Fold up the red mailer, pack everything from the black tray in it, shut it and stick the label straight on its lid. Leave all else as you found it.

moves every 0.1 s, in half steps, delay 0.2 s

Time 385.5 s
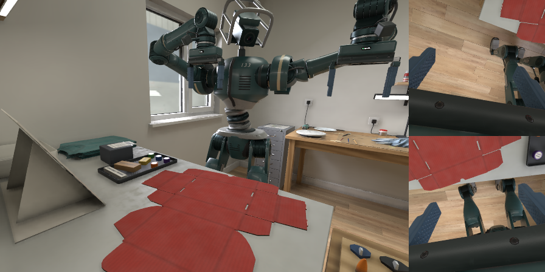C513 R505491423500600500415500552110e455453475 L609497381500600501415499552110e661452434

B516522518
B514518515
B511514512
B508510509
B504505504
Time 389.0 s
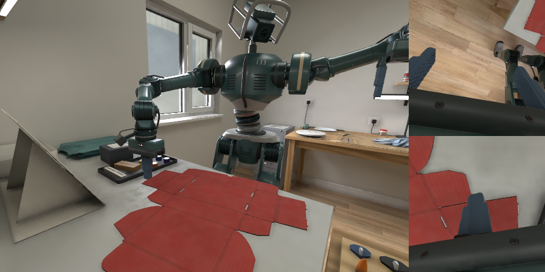C513 R458565396500600500410500543000e445490466 L629497368500600501410500544110e675452426

R500500500 L500502500500502502500
L498506498500504504500
L495512495501510508500
L493518493499516512500e506520499
L489524491500520516500e508528499
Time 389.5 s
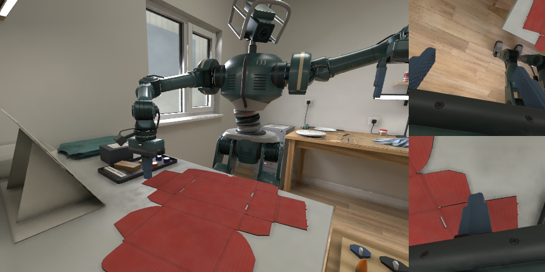C513 R458565396500600500410500543000e444490467 L629498368498600501411498546110e676453426

L483530490499526520500e508536497
L476536487497532525500e507548493
L468540484495536527500
L460542483492542529500
L447546480488548534500
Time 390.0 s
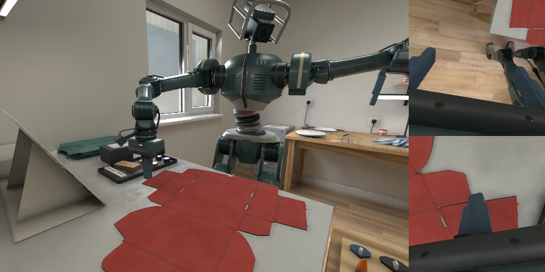C513 R458565396500600500410500543000e444490467 L624506365480598502426484565110e678461425

L433544478484552536500
L419546478480554537500e482578468
L405542480476558537500e473566465
L391542483472562538500e463566458
L385558496478564533500e447572450
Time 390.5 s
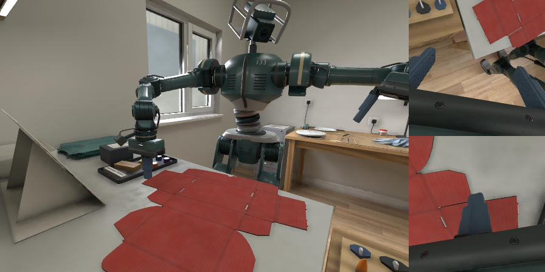C513 R458565396500600500410500543000e444490467 L607518360452588506470478593110e675480419

L382576511487564524500e433570444
L380582525490566515500e420562439
L374578538490570513500e408552439
L373570548487572512500e400538440
L376560554485574510500e392526443
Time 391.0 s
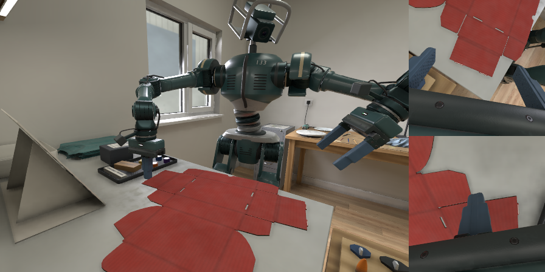C513 R458565396500600500410500543000e444490467 L576535362442576527532491594110e660497406

L382550555483576506500e387514448
L392542556480576504500e385500454
Re501492496 L404536554478574505500e388488461
L418530551478572503500e394480471
L429524543478568501500e396472477
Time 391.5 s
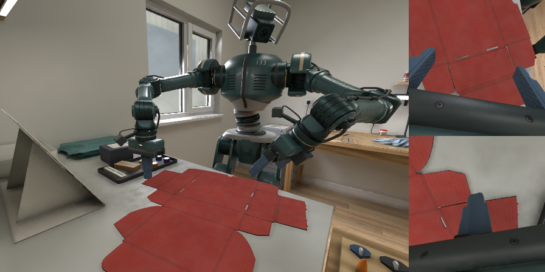C513 R458565396500600500410500544000e444490467 L545549377464579550585506552110e631503391

L442518535478564499500e403468484
L453514526477560497500e410466491
L462510519479554495500e419466496
L469506512481548494500e432466500
L476502505483542494500e442468503
